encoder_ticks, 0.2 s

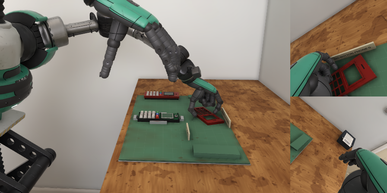R joints 5 121 33 119 102 -66 46, 496 -249 256, 0 0 -100, 100 0 0, 96, tips 15 -12 123, 21 106 124, 4 106 125, -13 107 122, -28 104 102. L joints 119 32 -119 82 67 -61 82, 683 176 15, 0 0 -100, -93 -36 0, 41, tips 15 -9 117, 15 -85 118, 6 -44 74, -10 -40 66, -22 -39 59. Torso joints 151. Base. Camera 540 -726 365, -6 95 -31, 100 7 0
2110,3427,2428,3398,3206,1301,2576,96,15,-12,123,21,106,124,4,106,125,-13,107,122,-28,104,102,3399,2411,696,2985,2806,1357,2985,41,15,-9,117,15,-85,118,6,-44,74,-10,-40,66,-22,-39,59,151,0,0,2048

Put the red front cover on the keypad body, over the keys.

2110,3427,2428,3398,3206,1301,2577,96,15,-12,123,21,106,124,4,106,125,-13,107,122,-28,104,102,3396,2410,696,2985,2803,1359,2987,34,15,-13,109,15,-80,110,6,-44,74,-10,-40,66,-21,-39,59,151,0,0,2048
